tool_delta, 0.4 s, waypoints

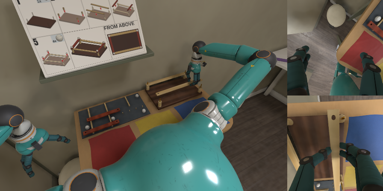R 294 604 746, -1 100 -5, 41 -4 -91, 16, tips 0 -17 145, 12 17 146, -12 16 146. L -375 535 239, 0 100 1, 60 -1 80, 126, tips 0 75 145, 12 -74 147, -12 -74 147. Base. Camera 719, -2 69 72, 100 3 0

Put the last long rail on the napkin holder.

R503522503500500500485t500522490i500482493m500482493 L500500500 B500500500
